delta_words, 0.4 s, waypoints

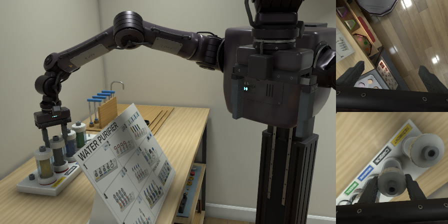R -404 449 1017, 0 100 0, -81 0 -59, 52. L 166 185 502, 0 100 0, 68 0 -73, 110. Base. Camera 1363, -1 32 95, 100 2 0

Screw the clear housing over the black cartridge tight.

R right 0 tipaway 1 cw 51 close 10 L right 0 B500500500
